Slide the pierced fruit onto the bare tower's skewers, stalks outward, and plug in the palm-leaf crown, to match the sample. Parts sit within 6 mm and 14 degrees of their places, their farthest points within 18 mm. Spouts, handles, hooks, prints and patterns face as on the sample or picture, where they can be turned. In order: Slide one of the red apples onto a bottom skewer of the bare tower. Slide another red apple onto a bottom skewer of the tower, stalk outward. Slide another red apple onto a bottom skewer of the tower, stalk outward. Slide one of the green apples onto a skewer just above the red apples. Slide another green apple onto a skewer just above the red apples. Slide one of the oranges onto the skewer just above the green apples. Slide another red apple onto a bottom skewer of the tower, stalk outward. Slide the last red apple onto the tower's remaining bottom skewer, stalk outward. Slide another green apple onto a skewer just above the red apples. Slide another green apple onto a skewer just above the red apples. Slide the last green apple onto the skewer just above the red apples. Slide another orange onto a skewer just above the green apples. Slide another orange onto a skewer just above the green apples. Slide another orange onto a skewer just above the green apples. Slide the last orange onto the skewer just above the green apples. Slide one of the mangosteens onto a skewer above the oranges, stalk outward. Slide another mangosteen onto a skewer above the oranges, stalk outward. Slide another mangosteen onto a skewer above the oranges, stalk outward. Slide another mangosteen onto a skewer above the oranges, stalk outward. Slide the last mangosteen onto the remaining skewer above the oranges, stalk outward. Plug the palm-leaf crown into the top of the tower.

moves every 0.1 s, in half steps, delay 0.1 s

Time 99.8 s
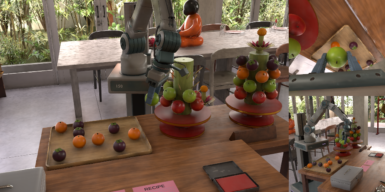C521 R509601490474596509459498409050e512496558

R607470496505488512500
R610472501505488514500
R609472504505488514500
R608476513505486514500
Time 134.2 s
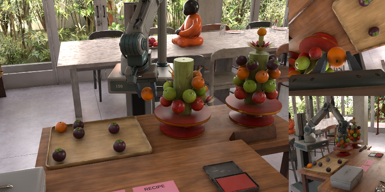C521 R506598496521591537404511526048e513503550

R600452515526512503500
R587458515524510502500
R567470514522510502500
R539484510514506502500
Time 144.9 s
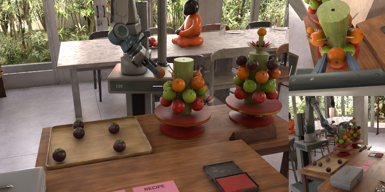C521 R517587525571570495492501400047e478478585

R527526499
R528528497
R528528497
R523524498
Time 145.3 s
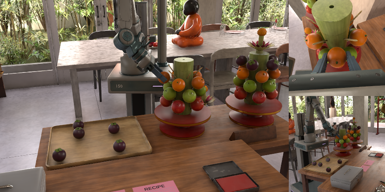C521 R522592524571570495492501400047e478479580

R511512499
R502502501
R500502500
hold
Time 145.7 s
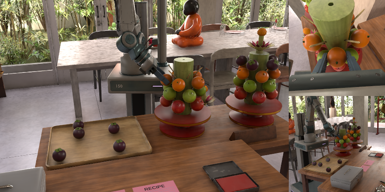C521 R524594524571570495492501400047e478480578

hold
R502502501499500502517
hold
hold
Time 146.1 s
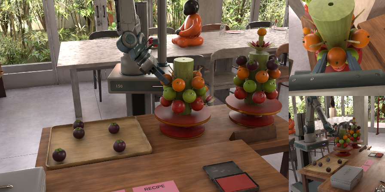C521 R524594524571571495492501400063e478480578

hold
R490490499
R475476501
R458470501501502504500
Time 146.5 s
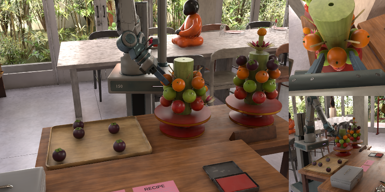C521 R524593524570571495492501400064e478480579

R445480497505506512500
R440500492509510521500
R439518488511512530500
R440530486511512534500
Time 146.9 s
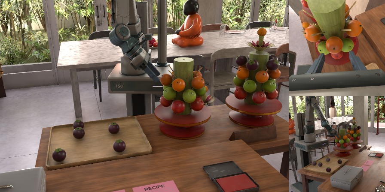C521 R513590523563578495487504401064e478478584

R440536484513514535500
R438540485513514535500
R436542485511514534500
R435542487511514534500
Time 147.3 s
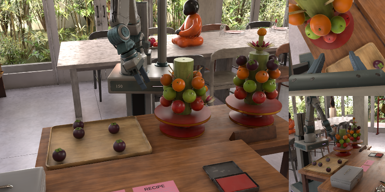C521 R500598520542591497477508403064e479479582

R435544487511514534500
R437546489513514535500
R437548489511514536500e527520453
R441548490511514536500e534524449
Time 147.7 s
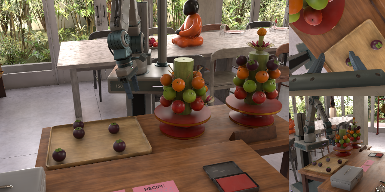C521 R487607518520598503465509407064e481481575

R442546491511514534500e539528448
R444544491513514535500e541532447
R448542492513512535500
R452542493511512536500
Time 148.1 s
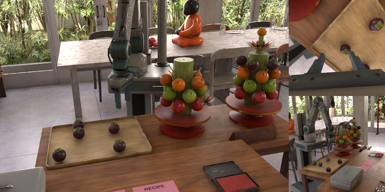C521 R476617516496599510455507411064e488487564

R454542494511514536500
R459544497511514534500
R466548497512512532500
R475540500508508525500
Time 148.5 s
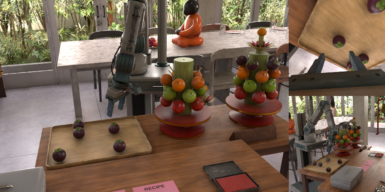C521 R467626515474595520445503416064e499496553

R488520499503504513500
hold
hold
hold
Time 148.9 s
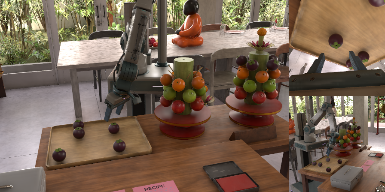C521 R464630515467592523443500418064e505503547

hold
hold
R501528502502500501500
R501554502502502501500
R502566501
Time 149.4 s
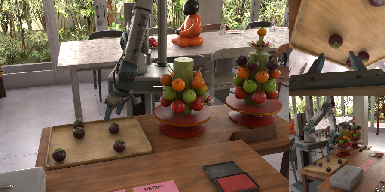C521 R465631515467592523443500418064e505504547

R500558500
R499548502
R500538500
R501520498
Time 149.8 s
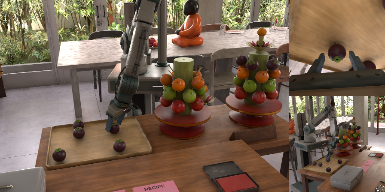C521 R465643515467591524442501418064e506512539

R500508500
R500500500
hold
hold
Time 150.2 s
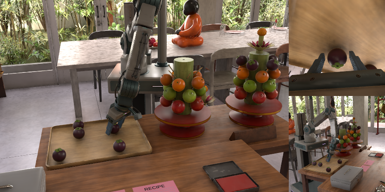C521 R465646515467591524442500418064e506514538

R500498500500500500478
hold
hold
hold
R500488500
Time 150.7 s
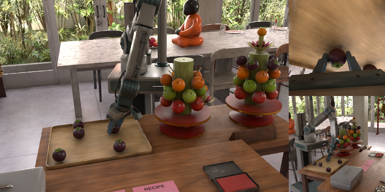C521 R465646515467591524442500418047e506514538

R500468500
R505444503499500498500e501456534
R518426509496500493500
R537416516491502487500
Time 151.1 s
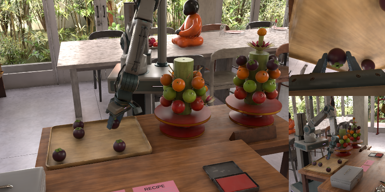C521 R466638515468592523442501418047e506510541

R555410525486504482500
R568410533483504477500
R573410536482504476500
R575412537482504474500
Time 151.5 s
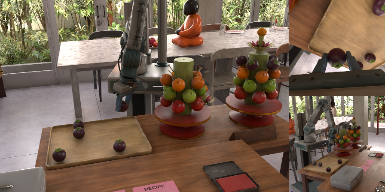C521 R477620520481597514441500419047e502492559

R577412535482504474500
R577412535482504474500
R579414536482504474500
R581414536482502474500
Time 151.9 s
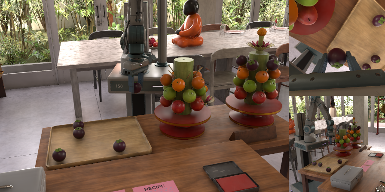C521 R492602528498600501438499421047e494478583

R583416537480502474500
R583418537480504474500
R581418536482504474500
R575426531483502477500
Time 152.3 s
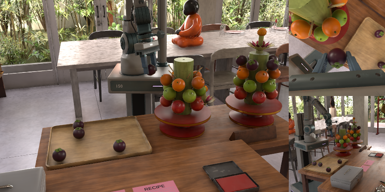C521 R509585535515598487436499423047e486473608

R567440522483502479500
R546462513488502484500
R524482504
hold
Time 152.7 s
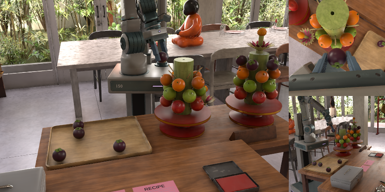C521 R521574540527593477435500424047e479473624

R501500498501500498500
hold
hold
hold
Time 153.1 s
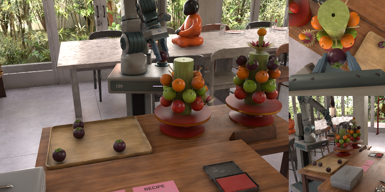C521 R521574539528593477435501424047e479473624

hold
R506512493499500502506
R514522487
R522528481501500502500
R522528481
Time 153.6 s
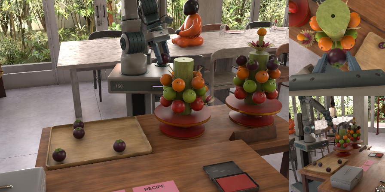C521 R523577538527594477435500424047e480473621

R521526483
R519528482
R521528483
R519526484
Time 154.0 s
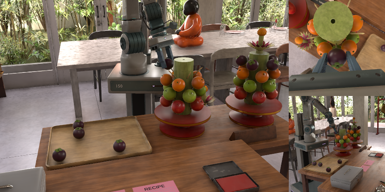C521 R527582535527594478435500424047e484473614

R508514492
R501502498
R500502500
hold
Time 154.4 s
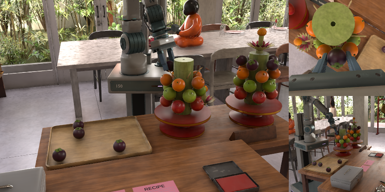C521 R528583534527594478435500424047e486473611

hold
R500502500500500500517
hold
hold
hold
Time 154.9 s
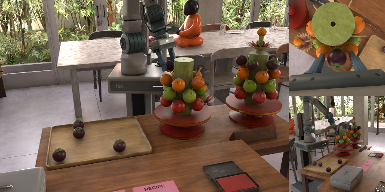C521 R528583533527594477435500424064e486473611

R492490506
R481476516
R460468524502504501500
R439470527504510501500
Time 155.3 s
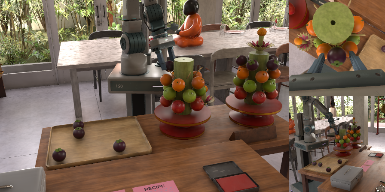C521 R526581535527594478435500424064e484473614

R424488515508520502500
R414512495512528503500
R414534473515534506500
R419544455515538506500
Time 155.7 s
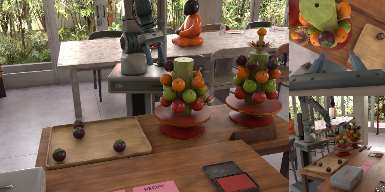C521 R512579538523595479426503432064e481473621

R428550443513538506500
R438552431511538505500
R444554423511538505500
R450556416511538505500
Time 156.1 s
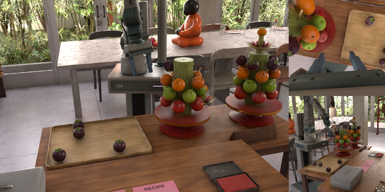C521 R497588527515597483411506454064e486473604

R453558413509538505500e535534379
R459558412507538504500
R461558413507538504500
R461560413510538503500
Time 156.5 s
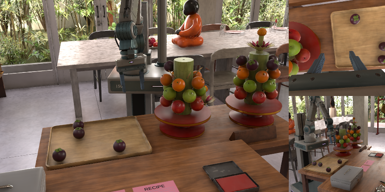C521 R488600509508599488402505480064e493480579

R461562415510538503500
R465562416510538503500
R465562422507538504500
R467566425507536504500
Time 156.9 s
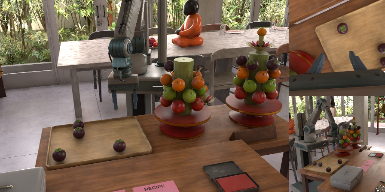C521 R480613492504600494400504507064e497493557

R474568437508534502500
R481566454508528502500
R488550474504520501500
R497524489
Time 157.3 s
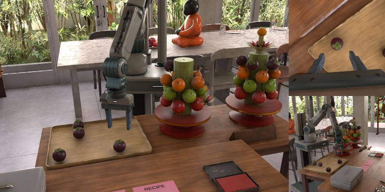C521 R475627479501600500405501531064e498508541

hold
hold
hold
R500524500e507516489
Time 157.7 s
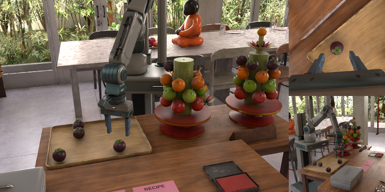C521 R474630478501600500406501535064e498511539

R498550501
R498564499502500501500
R498556499
R500546500
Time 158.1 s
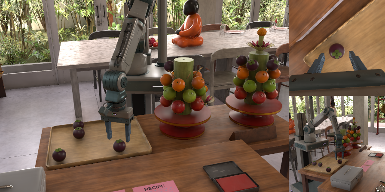C521 R474638478501600500406501534064e499516535

R502536501
R500520500
hold
hold
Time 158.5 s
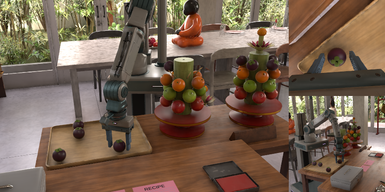C521 R474646478501600501406500535064e498521532

R499500502500500500477
hold
hold
hold
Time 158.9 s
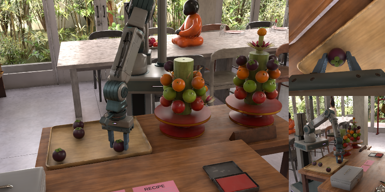C521 R474646478501600500406501535047e498521532

R500496500
R500478500
R502456501500502500500
R509434506503506497500
R519422515508510492500
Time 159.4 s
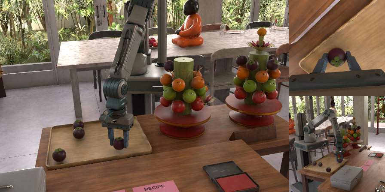C521 R474641478501600500406501535047e499518534

R534414526516516486500
R546412535521522483500
R555410542524526482500
R558410545524526480500
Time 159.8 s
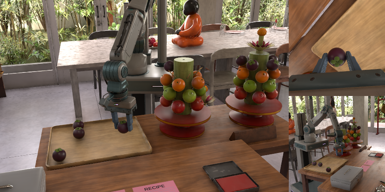C521 R480625483509599509411504545047e499509541

R562408546527524478500
R564408546527524478500e503464536
R564408546526526480500e505464536
R564410546524526480500e500466537
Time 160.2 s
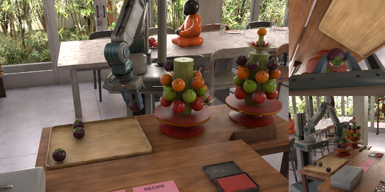C521 R492606492526594523421507560047e499501548

R565412544525524478500
R565416544525524478500
R567416545526524480500
R565420544526524480500
